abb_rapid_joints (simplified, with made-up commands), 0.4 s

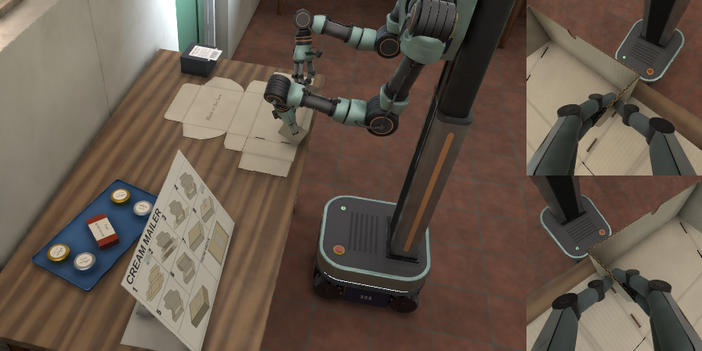R joints 2 -2 100 25 -112 -50, 385 -130 856, -18 42 -89, 56 79 26, 2, tips 0 -10 146, 12 4 145, -12 15 149. L joints 5 -3 97 23 -113 -54, 394 126 856, -21 -41 -89, -51 82 -26, 2, tips 0 8 146, 12 -5 145, -12 -16 149. Torso joints 797. Base. Camera 291 1480 1944, 10 -71 -70, -98 -19 5
T_ROB_R: MoveAbsJ [2.1,-1.8,100.2,24.9,-111.6,-50.0], v10, fine, tool0;
T_ROB_R: g_MoveTo 2.4;
T_ROB_R: Set_thumb [0.0,-10.0,145.6];
T_ROB_R: Set_index [11.5,4.0,144.5];
T_ROB_R: Set_middle [-11.5,15.1,148.9];
T_ROB_L: MoveAbsJ [4.9,-3.0,96.8,23.1,-113.0,-53.9], v10, fine, tool0;
T_ROB_L: g_MoveTo 1.6;
T_ROB_L: Set_thumb [0.0,8.3,145.7];
T_ROB_L: Set_index [11.5,-4.6,145.3];
T_ROB_L: Set_middle [-11.5,-16.1,149.0];
Set_torso [796.9];
Set_base [0.0,0.0,0.0];

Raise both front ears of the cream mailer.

T_ROB_R: MoveAbsJ [-3.0,3.3,105.5,31.4,-108.9,-47.7], v80, fine, tool0;
T_ROB_R: g_MoveTo 0.5;
T_ROB_R: Set_thumb [0.0,5.6,139.3];
T_ROB_R: Set_index [11.5,-0.9,142.5];
T_ROB_R: Set_middle [-11.5,-1.0,141.9];
T_ROB_L: MoveAbsJ [-0.2,2.1,102.3,29.6,-110.6,-51.9], v80, fine, tool0;
T_ROB_L: g_MoveTo 0.0;
T_ROB_L: Set_thumb [0.0,-7.1,138.7];
T_ROB_L: Set_index [11.5,0.6,143.0];
T_ROB_L: Set_middle [-11.5,0.9,142.0];
Set_base [-0.2,0.0,0.0];
